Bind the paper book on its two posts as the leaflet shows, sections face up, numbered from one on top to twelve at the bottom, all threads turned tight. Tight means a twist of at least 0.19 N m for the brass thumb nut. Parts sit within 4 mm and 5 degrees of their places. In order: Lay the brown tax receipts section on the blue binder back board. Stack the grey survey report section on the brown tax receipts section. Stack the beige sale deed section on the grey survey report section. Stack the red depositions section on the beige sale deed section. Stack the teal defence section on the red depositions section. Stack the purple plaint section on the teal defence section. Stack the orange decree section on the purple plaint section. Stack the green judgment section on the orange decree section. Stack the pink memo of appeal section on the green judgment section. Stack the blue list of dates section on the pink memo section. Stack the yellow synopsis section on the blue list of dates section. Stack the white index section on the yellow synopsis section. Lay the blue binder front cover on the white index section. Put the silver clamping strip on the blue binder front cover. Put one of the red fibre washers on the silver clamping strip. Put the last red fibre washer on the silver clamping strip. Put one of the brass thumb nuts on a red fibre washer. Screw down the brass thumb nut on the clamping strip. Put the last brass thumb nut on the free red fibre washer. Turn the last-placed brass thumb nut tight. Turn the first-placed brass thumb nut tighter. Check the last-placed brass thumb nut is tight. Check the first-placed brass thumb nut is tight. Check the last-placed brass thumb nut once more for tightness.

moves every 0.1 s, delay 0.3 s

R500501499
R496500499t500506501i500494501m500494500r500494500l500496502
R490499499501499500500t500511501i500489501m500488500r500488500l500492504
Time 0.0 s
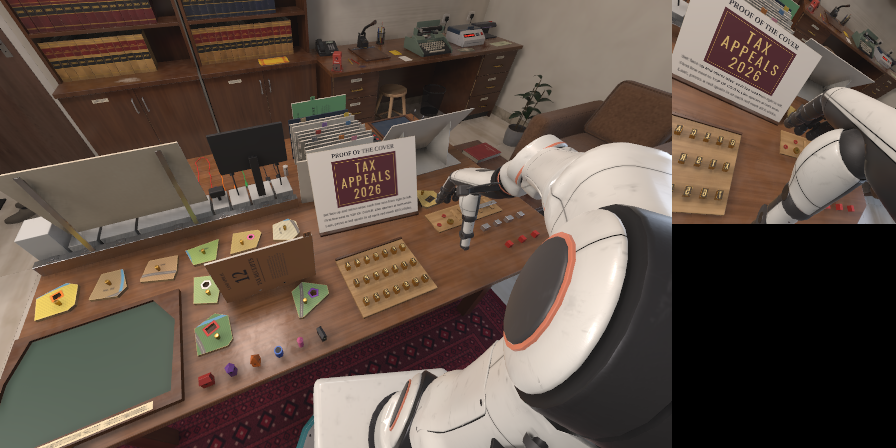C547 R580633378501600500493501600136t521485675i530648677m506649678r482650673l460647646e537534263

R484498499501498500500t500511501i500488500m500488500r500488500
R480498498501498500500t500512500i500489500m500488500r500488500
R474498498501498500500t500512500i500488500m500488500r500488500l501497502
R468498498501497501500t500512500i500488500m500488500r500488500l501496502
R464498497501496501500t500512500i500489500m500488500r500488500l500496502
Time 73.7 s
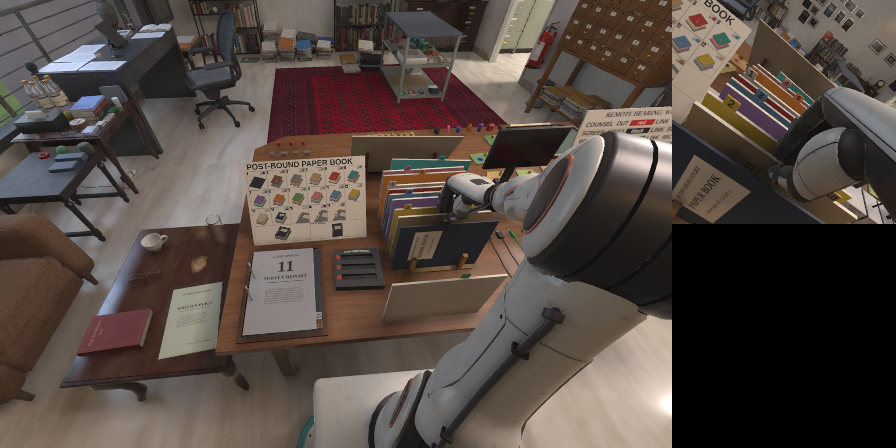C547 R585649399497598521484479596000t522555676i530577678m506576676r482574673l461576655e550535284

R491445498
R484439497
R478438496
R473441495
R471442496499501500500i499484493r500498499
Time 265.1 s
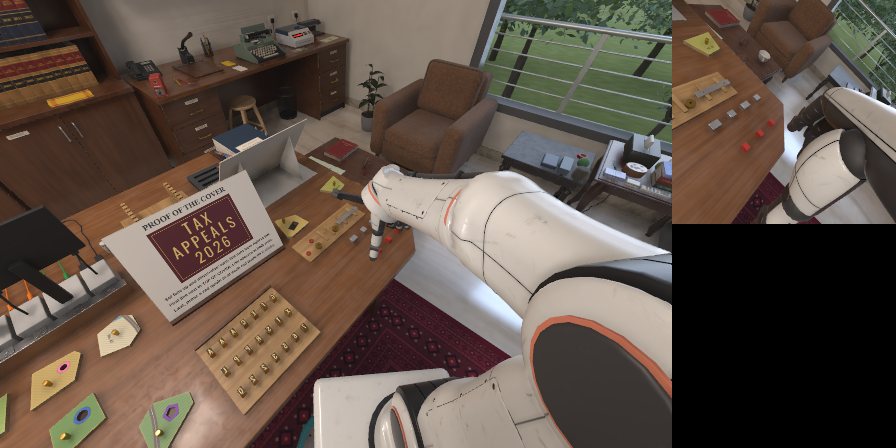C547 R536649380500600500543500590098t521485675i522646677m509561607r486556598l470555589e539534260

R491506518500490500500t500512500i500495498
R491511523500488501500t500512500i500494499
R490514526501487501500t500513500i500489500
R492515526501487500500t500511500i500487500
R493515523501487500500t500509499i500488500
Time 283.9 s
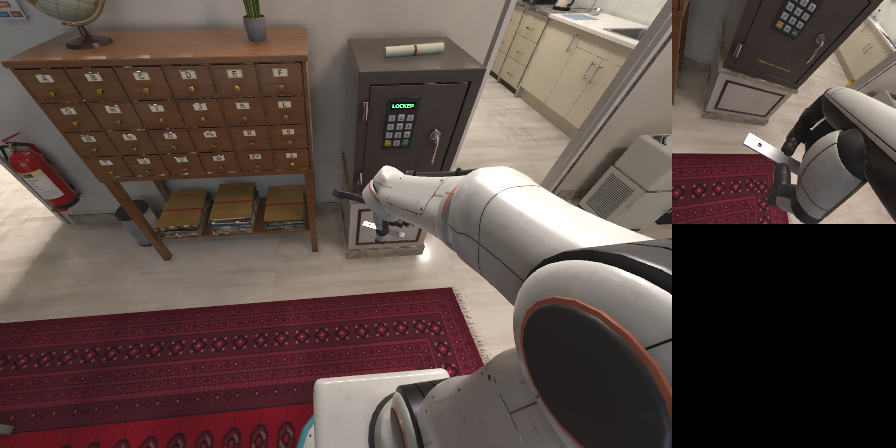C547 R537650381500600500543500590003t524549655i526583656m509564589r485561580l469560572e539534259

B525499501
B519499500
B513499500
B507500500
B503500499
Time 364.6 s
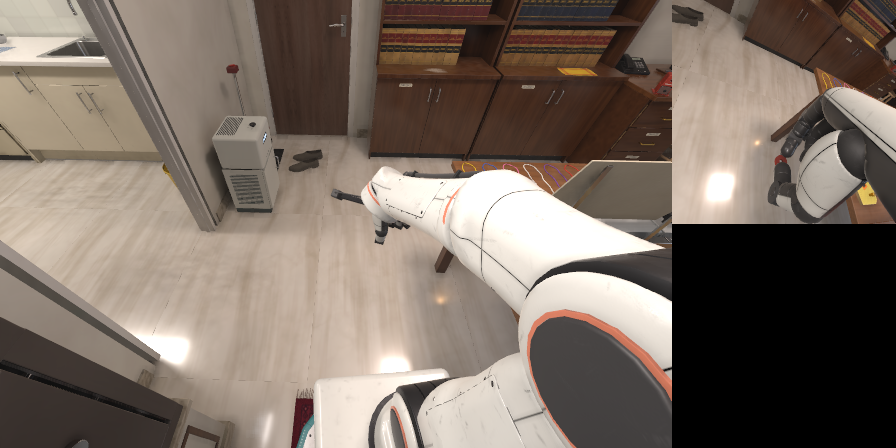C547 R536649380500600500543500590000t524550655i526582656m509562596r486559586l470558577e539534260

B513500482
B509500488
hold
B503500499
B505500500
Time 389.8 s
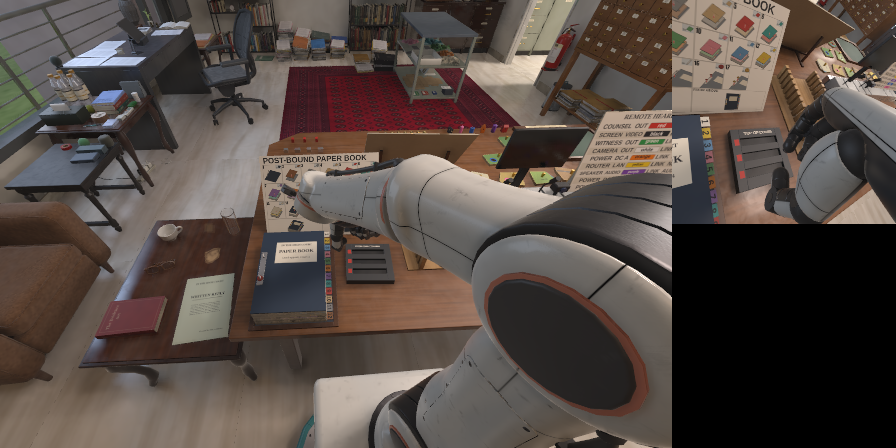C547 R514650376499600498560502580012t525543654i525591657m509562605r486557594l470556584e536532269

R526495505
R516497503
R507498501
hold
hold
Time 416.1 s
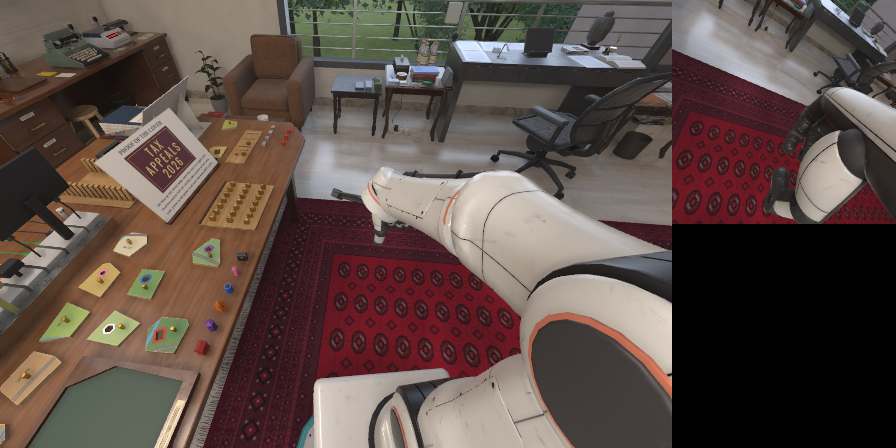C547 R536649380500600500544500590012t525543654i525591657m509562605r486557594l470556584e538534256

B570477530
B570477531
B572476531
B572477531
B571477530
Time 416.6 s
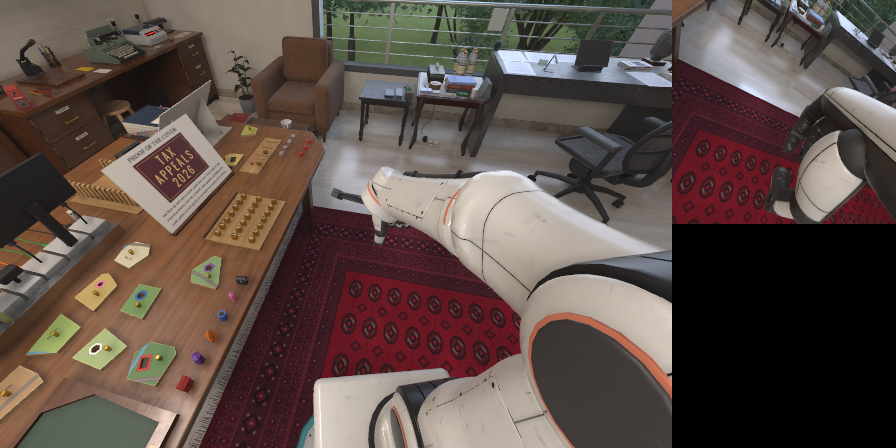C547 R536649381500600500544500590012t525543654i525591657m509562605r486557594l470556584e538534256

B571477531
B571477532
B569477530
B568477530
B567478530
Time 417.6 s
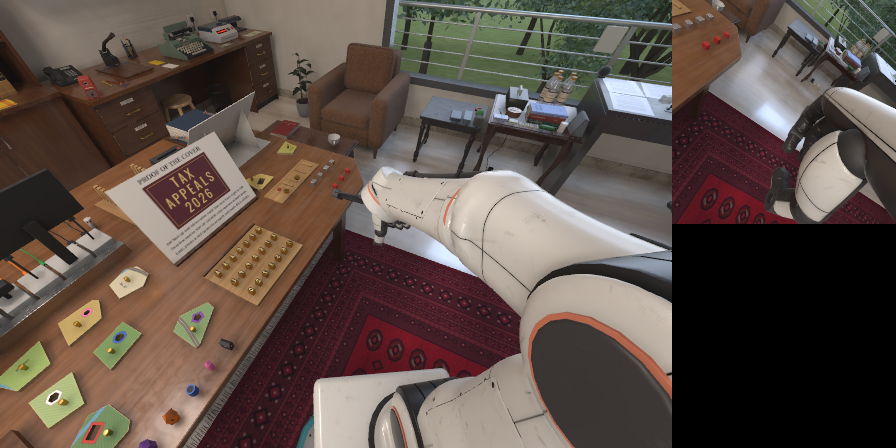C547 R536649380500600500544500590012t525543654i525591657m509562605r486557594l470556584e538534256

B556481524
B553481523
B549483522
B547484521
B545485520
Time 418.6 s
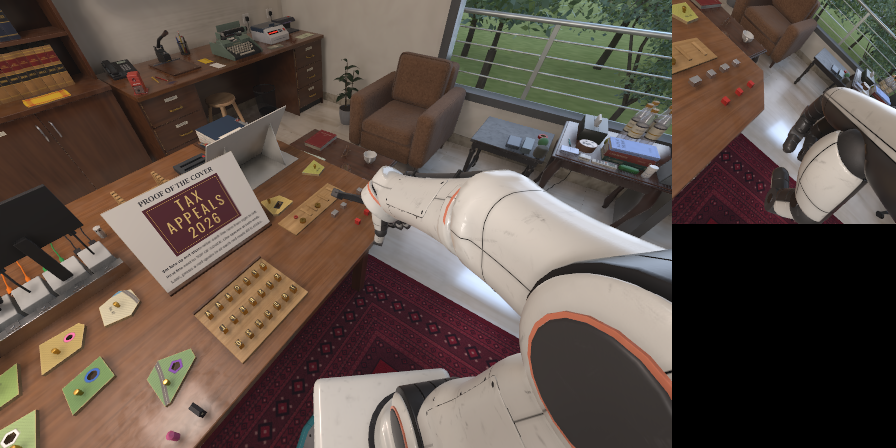C547 R536649380500600500544500590012t525543654i525591657m509562605r486557594l470556584e538534258

B522492510
B519494509
B515495506
B510497504
B506498503
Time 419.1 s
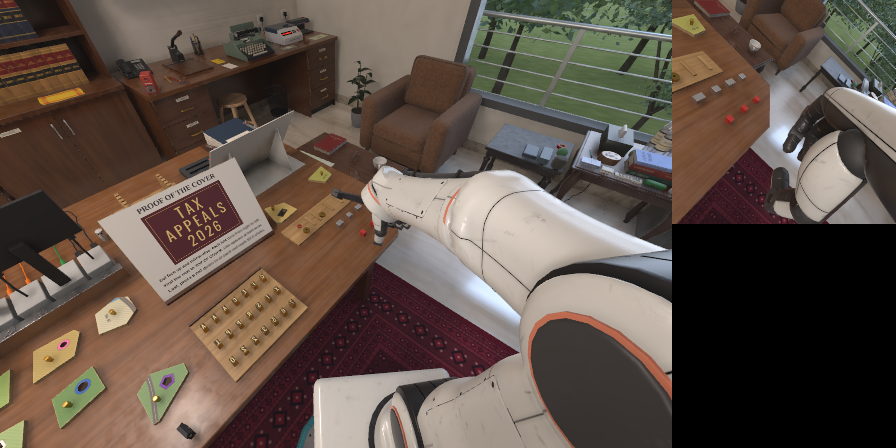C547 R536649380500600500544500590012t525543654i525591657m509562605r486557594l470556584e538534259

hold
hold
hold
hold
R499501500500499500500
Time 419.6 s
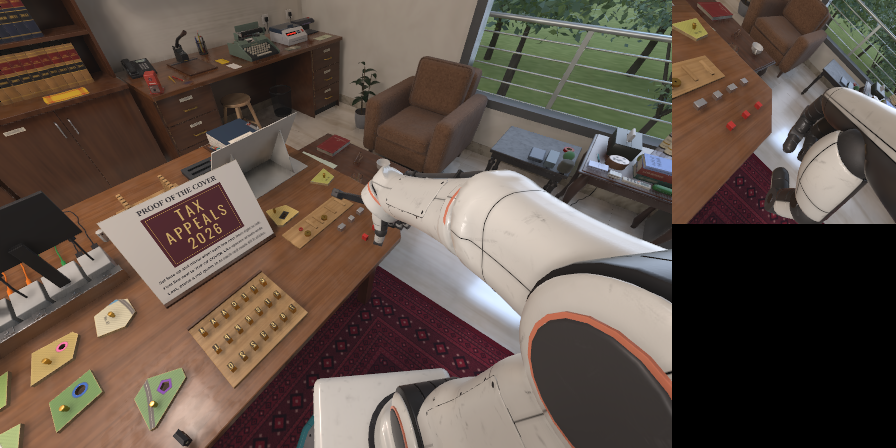C547 R536649380500600500544500590012t525543654i525591657m509562605r486557594l470556584e539534260

R493499504500495500500
R486498509500490500500
R474502516500483500500
R466507522500477500500
R466512523500476501500
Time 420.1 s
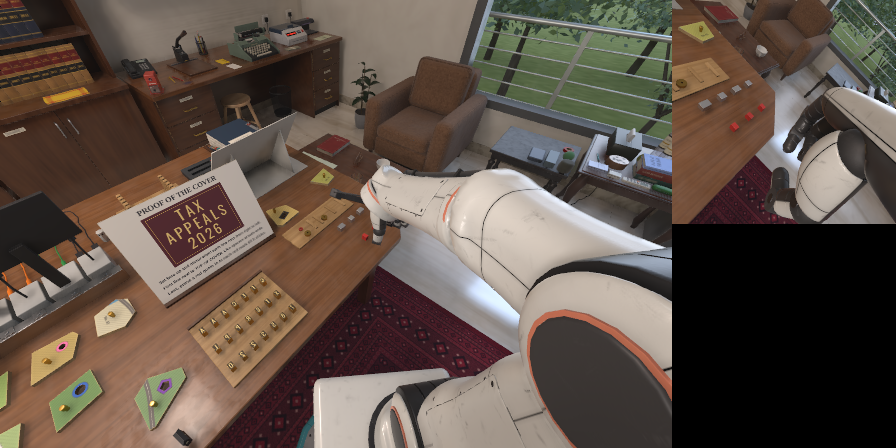C547 R534648382500600500539500592012t525543654i525591657m509562605r486557594l470556584e539534260

R469514521501478502500
R473515518501481502500
R478515515501483501500
R481514513501485501500
R482513513502486502500
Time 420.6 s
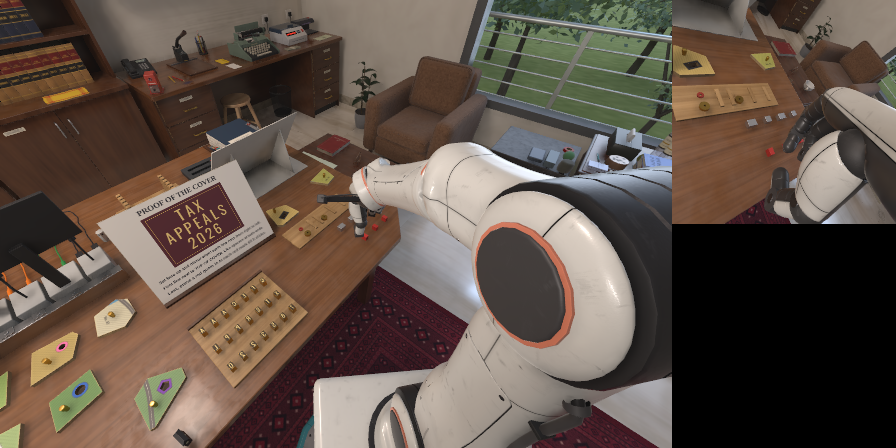C547 R517653393501600499499501600012t525543654i525591657m509562605r486557594l470556584e537534273

R483513512502487502500
R483513512501487502500
R482513512501486502500
R481515513501485502500
R478517515500483502500
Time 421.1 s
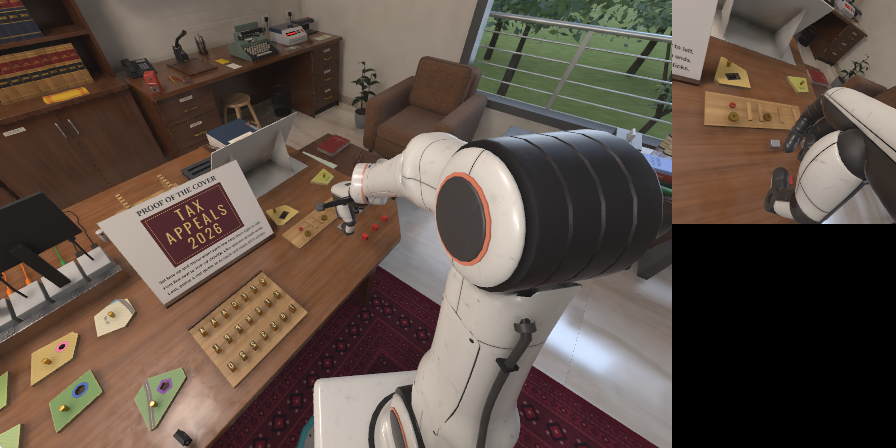C547 R507661400501600500472501596012t525543654i525591657m509562605r486557594l470556584e534536286

R476519517500481502500
R474521519501479502500
R471524522501476502500
R469526524501474502500
R469527524501473502500
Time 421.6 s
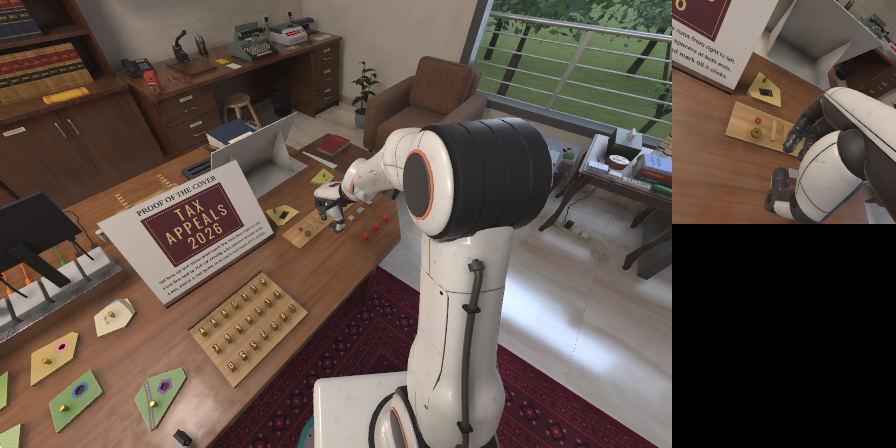C547 R495670409501600499442501582012t525543654i525591657m509562605r486557594l470556584e532542303

R470527525501474502500
R470527526501474502500
R473526526501475502500
R476525525501476502500
R483520520500482502500
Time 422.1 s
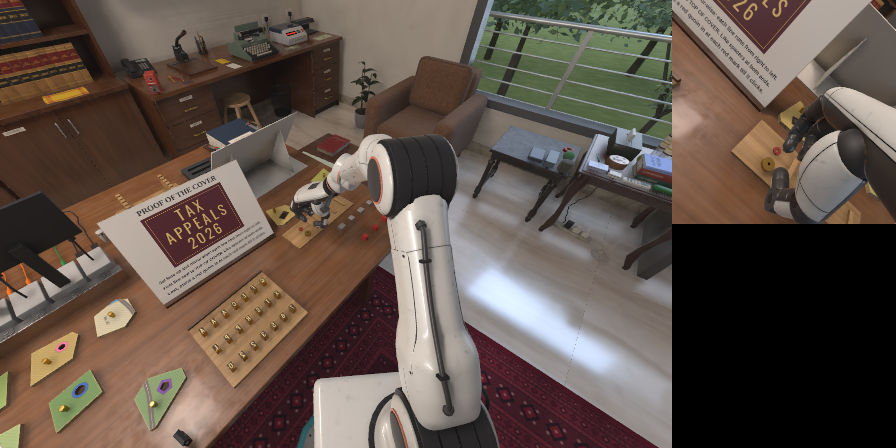C547 R479684422501600499410501544012t525543654i525591657m509562605r486557594l470556584e527560327

R490513512500489501500
R496506506501495501500
hold
hold
hold
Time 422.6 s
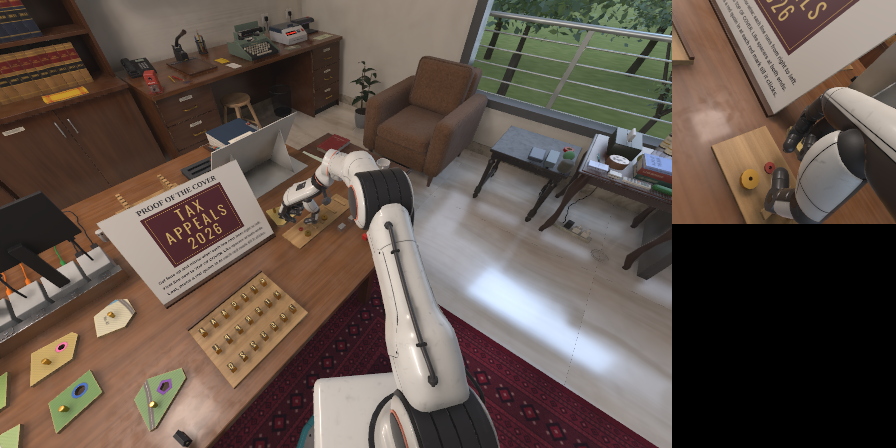C547 R469695433501600499401501511012t525543654i525591657m509562605r486557594l470556584e521585343

R501509499
R501517498
R501520497
R501516498
R501512499
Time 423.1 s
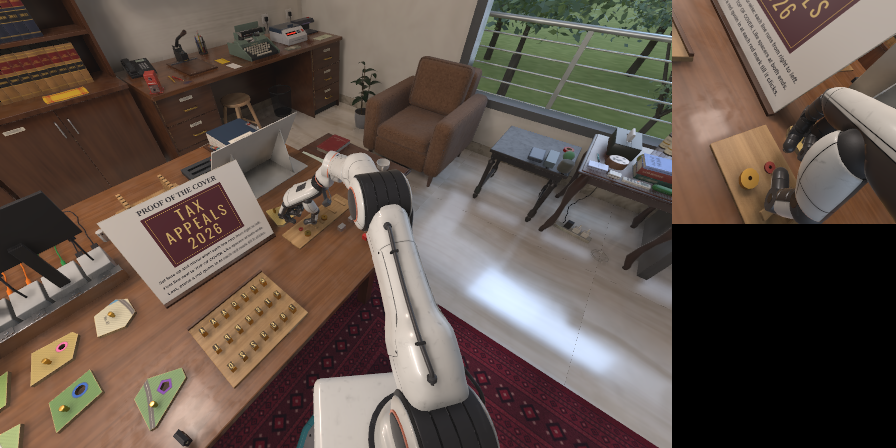C547 R469697433500600500401500511012t525543654i525591657m509562605r486557594l470556584e521587344

R501509499
R501505499
R501503499
Rt500503500i500498500
Rt500505500i500496501
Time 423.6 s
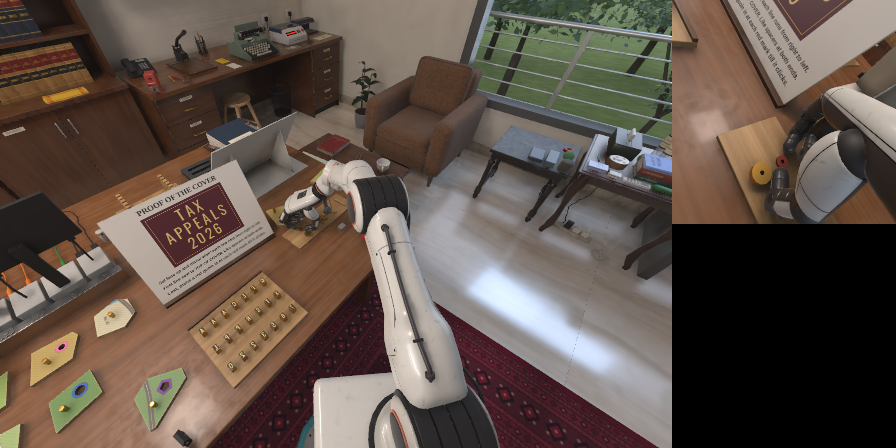C547 R469704433500600500401500511012t525543654i525590656m509562605r486557594l470556584e521591346

hold
Ri500496501
Rt499502501i500496501
Ri500496500
Rt500503500i501496501
Rt500504500i500496501
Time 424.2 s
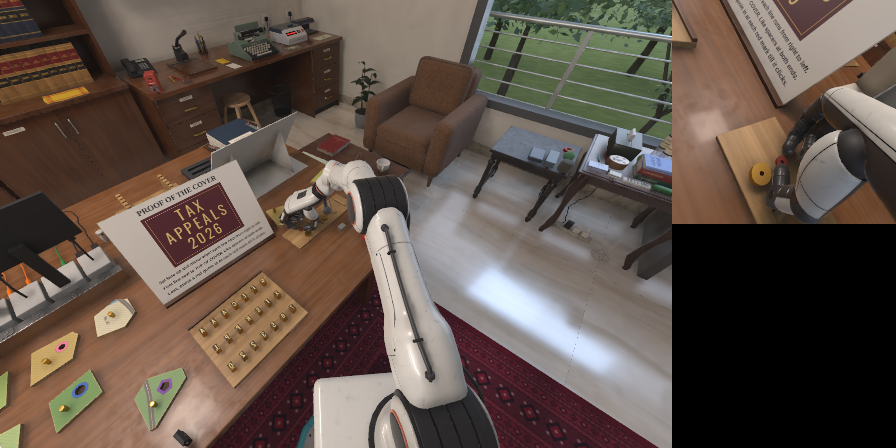C547 R468704433500600500401500511005t525547654i525587656m509562605r486557594l470556584e521591346

Ri500496501
Rt500500499i500499500
Rt501502498i501497498m500500496r500500497l500500497
Rr500500496l501500496
Rt500504499i500497499m500500495r500500496
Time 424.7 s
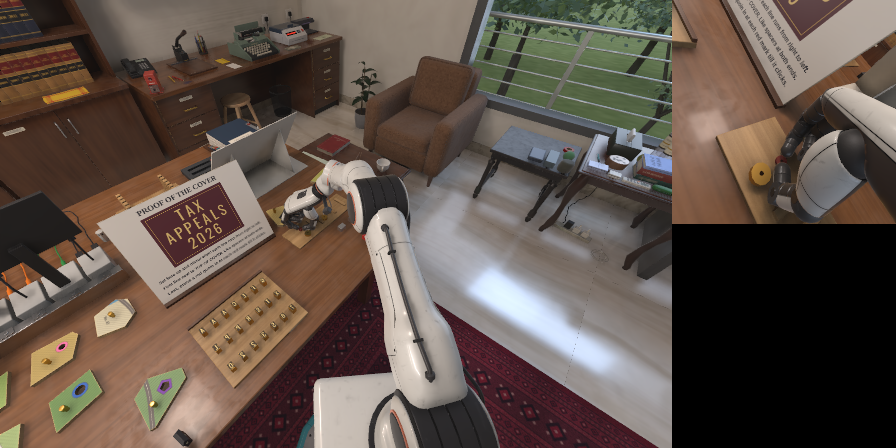C547 R468704433500600500401500511001t524550655i526582657m509562605r486557594l470556584e521591346

Rt500504499m500500495r500500496l501501496
Rr500500496
Rm500500496r500501496l500501497
Rm500500496r500501496l500501497
R501502499
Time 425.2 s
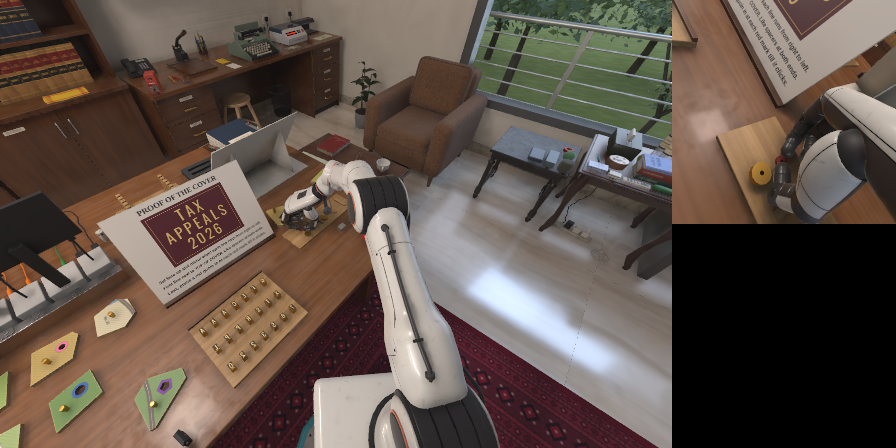C547 R469704433500600500401500511001t524550654i526582656m509562599r486557589l470556580e521591346

R501498499m500501497r499501497l500501498
R501494499
R501488499i501496499m500501498r499502498l500501499
R502485498500501501500
R508484494500506501500
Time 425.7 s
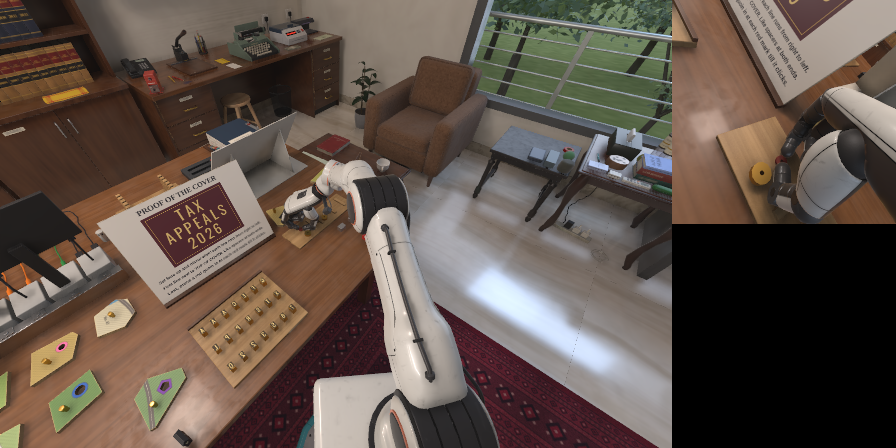C547 R469704433500600500401500511000t524551654i526582656m509562593r486558583l470558575e521590346

R515483489500513500500
R522478483500519500500
R528475478500522500500
R531475476499524500500
R532477476499525499500
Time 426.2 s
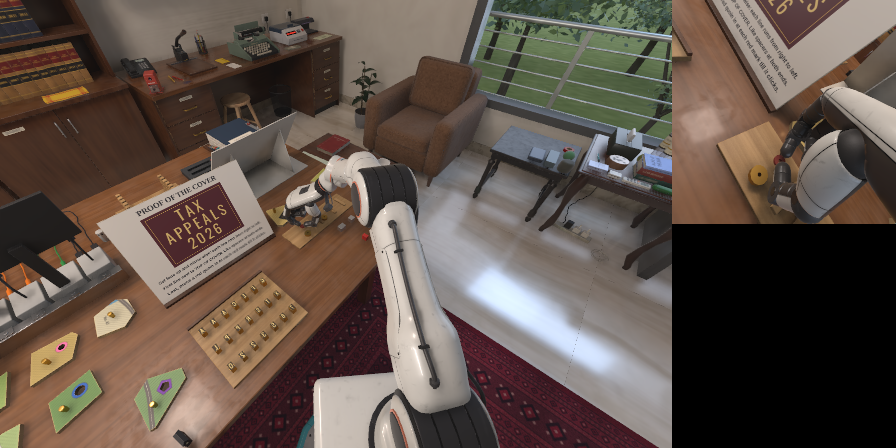C547 R472696430499600500402499521001t524551655i526581657m509563591r485560582l469559574e523580341

R531478476499524499500
R532478475499524499500
R532479475499524499500
R531480475499524499500
R530481475499523499500
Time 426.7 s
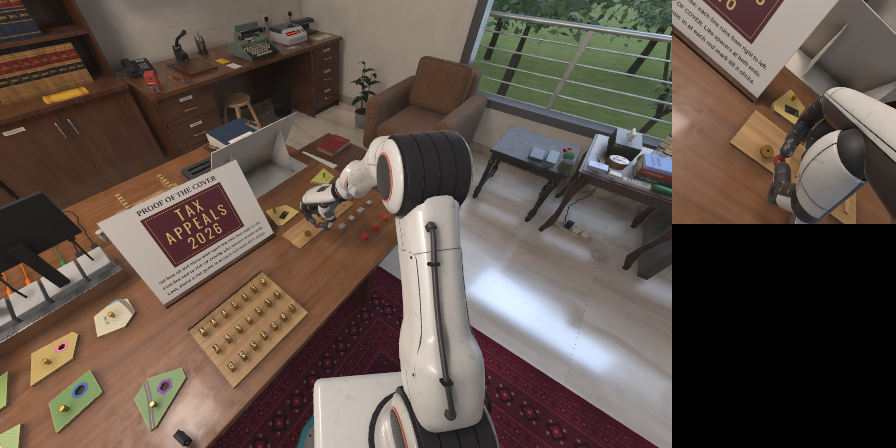C547 R488682418499600500422499563001t524551655i526581657m509563591r485560582l469559574e530555322

R529482477499522499500
R526485480499519498500
R521490484499515498500
R518493486499513498500
R516494488499511499500
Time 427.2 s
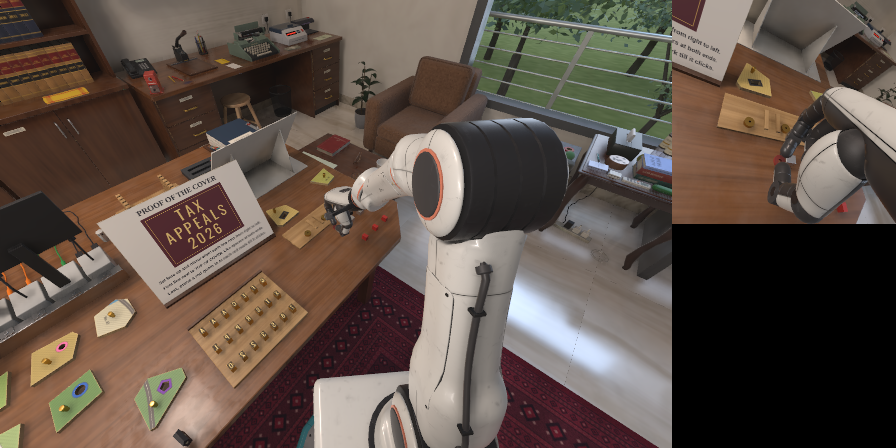C547 R505670405498600500459499591000t524551655i526581657m509563591r485560582l469559574e534540299

R516494489499510499500
R516494490499510499500
R516493491499510499500
R516492490499510498500
R518490489500512498500
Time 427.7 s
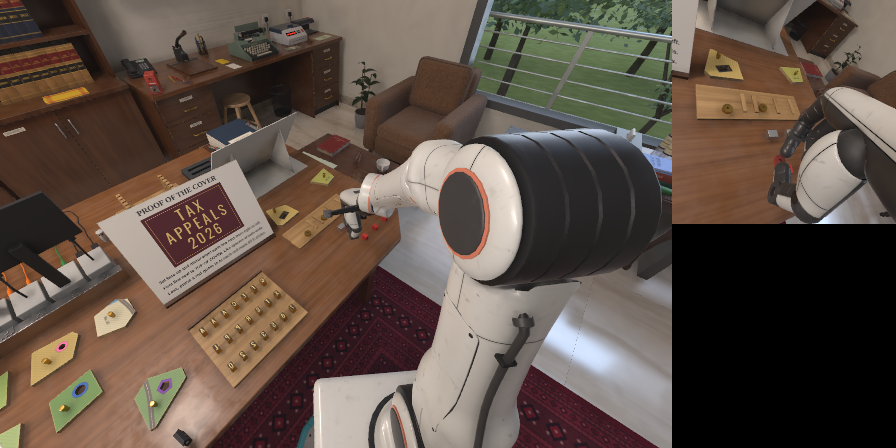C547 R514665398498600500483499599000t524551655i526581657m509563591r485560582l469559574e535536287

R521488486500515499500
R526484483499519499500
R530481479499522498500
R530481479499522498500
R526484482499520498500
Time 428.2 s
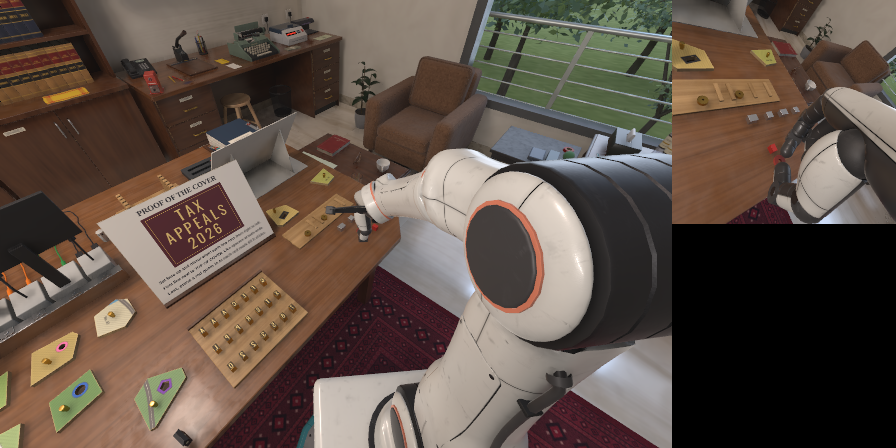C547 R523659391498600501505499600000t524551655i526581657m509563591r485560582l469559574e537534275

R518489488499514498500
R511494494499508498500
R505498498
R502500500499501499500
Rt500502499i500496497
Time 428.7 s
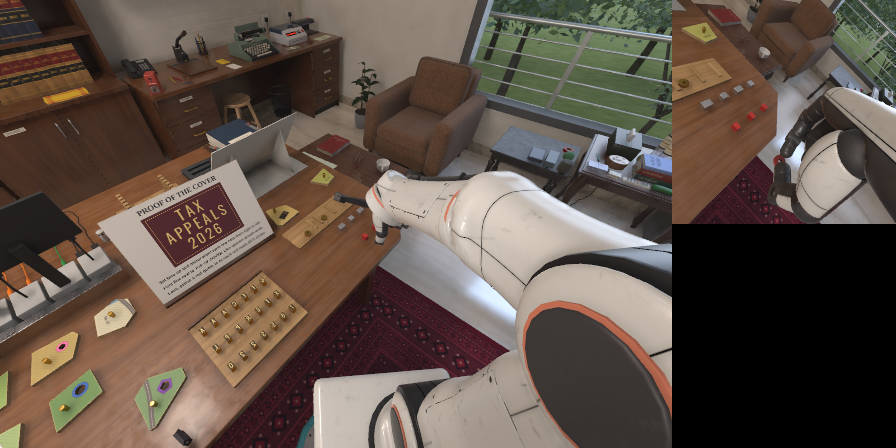C547 R536650381498600501541500591001t524551655i526581657m509563591r485560582l469559574e539534260

Ri500497498m500499502r500500501l501499501
Rm500499503r500500502l501499502
Ri500498499m500499504r500499503l501499503
R500502501
hold
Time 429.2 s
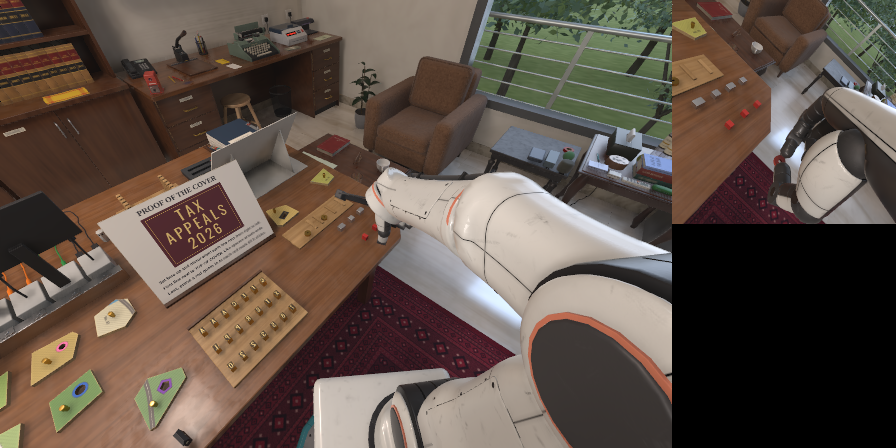C547 R538649380499600500544500590001t524550655i526581656m509563592r485560582l469559574e539534260

hold
hold
B500500501
B500501504
B501503509
B501505514
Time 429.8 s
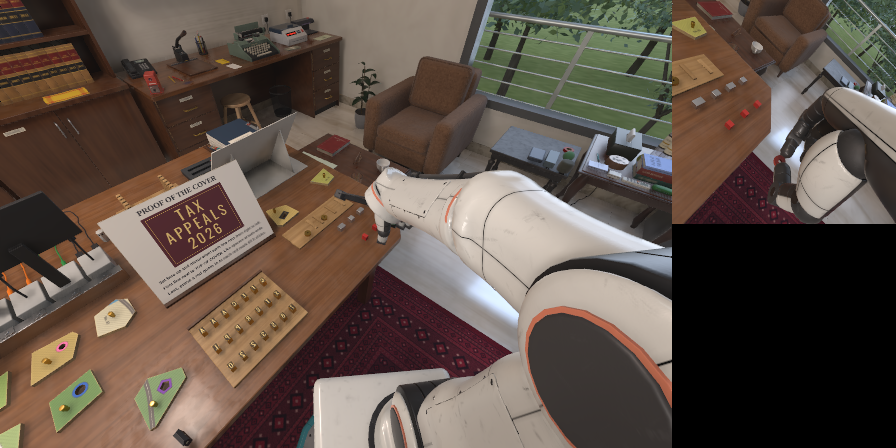C547 R537650381500600500543500590000t524550655i526581656m509562595r486559585l469558577e539534260

B501507519
B501508524
B501509528
B502510533
B502512537
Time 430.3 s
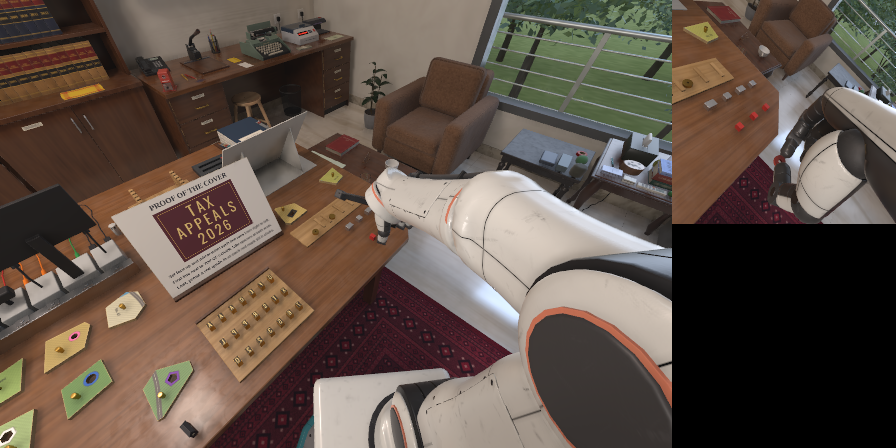C547 R537650381499600500543500590000t524550655i526581656m509562595r486559585l469558577e538534260

B502514541
B502515545
B502516550
B502518555
B502519558
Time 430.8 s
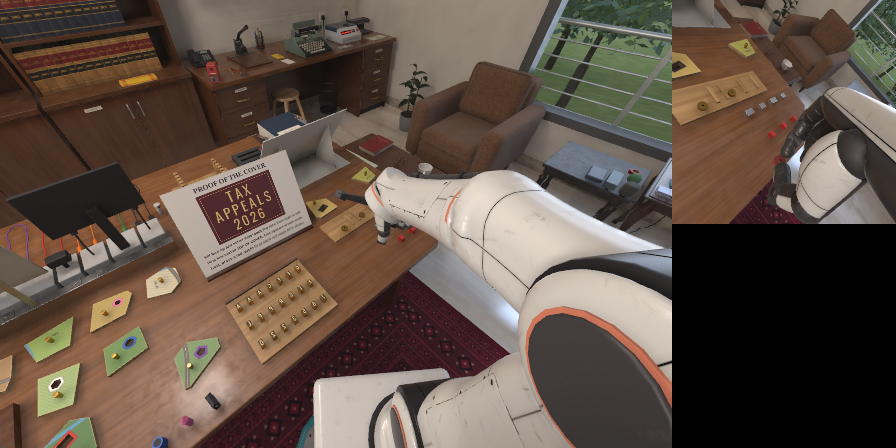C547 R537650380499600500543500590000t524550655i526581656m509562595r486559585l469558577e538534260

B503520561
B503522565
B502523568
B502523570
B503524573
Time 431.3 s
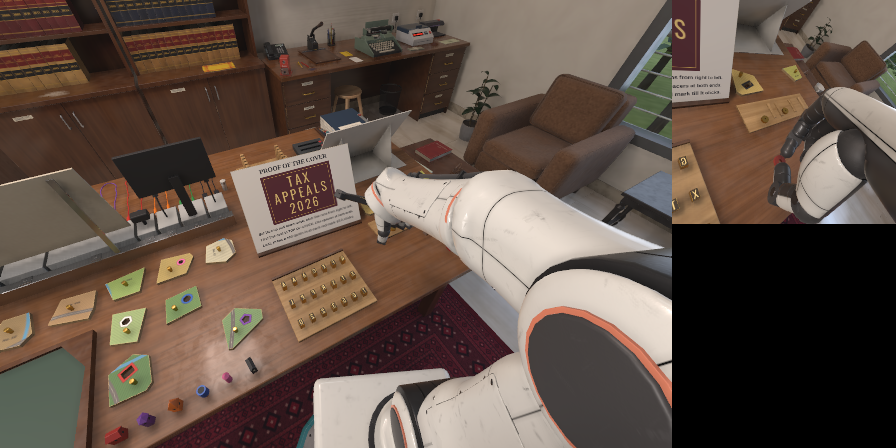C547 R537650381500600500543500590000t524550655i526581656m509562595r486559585l469558577e538534260

B503525576
B503526578
B503526580
B502526581
B502527583
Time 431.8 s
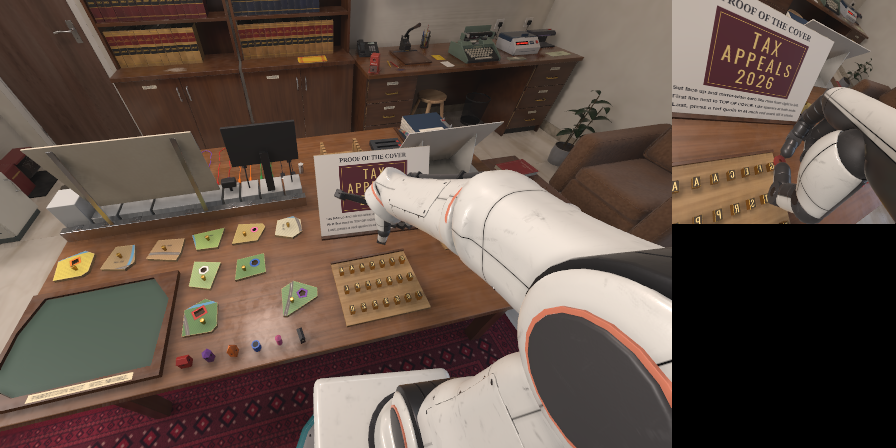C547 R537650380500600500543500590000t524550655i526581656m509562595r486559585l469558577e539534260

B503528584
B503528585
B503529587
B503529586
B503528585
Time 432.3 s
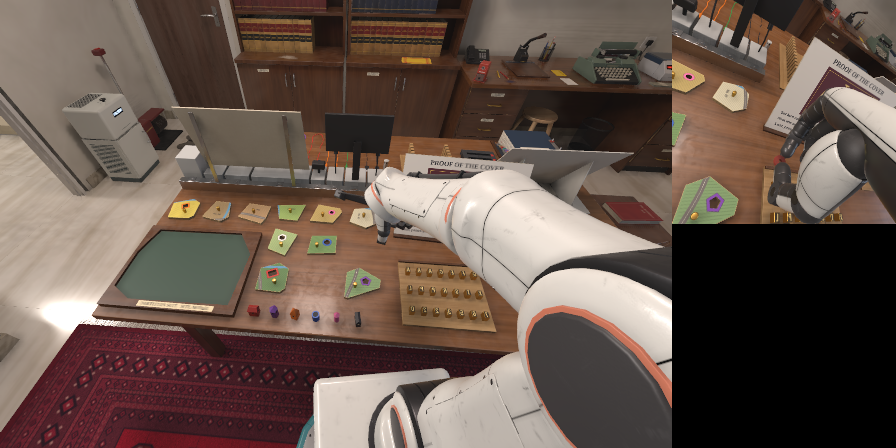C547 R537650381500600500544500590000t524550655i526581656m509562595r486559585l469558577e539534260

B502528585
B502528587
B503528585
B504528583
B503527582
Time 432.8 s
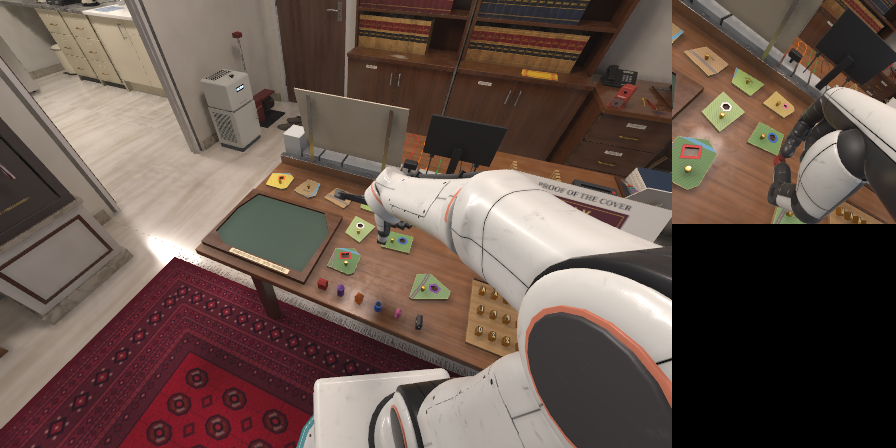C547 R537650381500600500544500590000t524550655i526581656m509562595r486559585l469558577e538534261

B502527581
B502526578
B503525577
B503523573
B502523572
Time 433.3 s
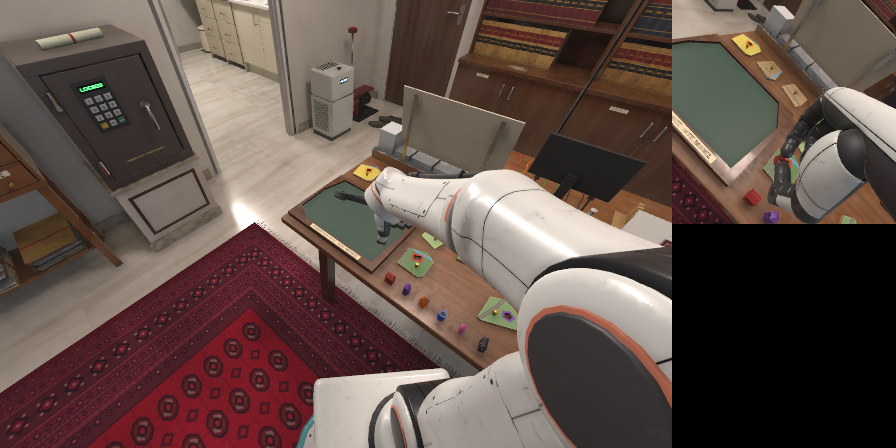C547 R538650380500600500544500590000t524550655i526581656m509562595r486559585l469558577e539534260

B502523569
B503522565
B503521562
B502519559
B502518555
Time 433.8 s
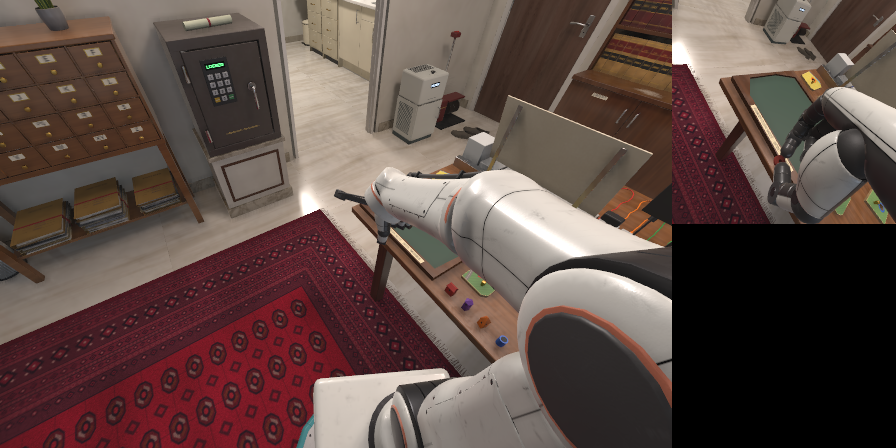C547 R538650381500600500544500590000t524550655i526581656m509562595r486559585l469558577e539534260

B502517551
B502516548
B502514543
B502512539
B502511535
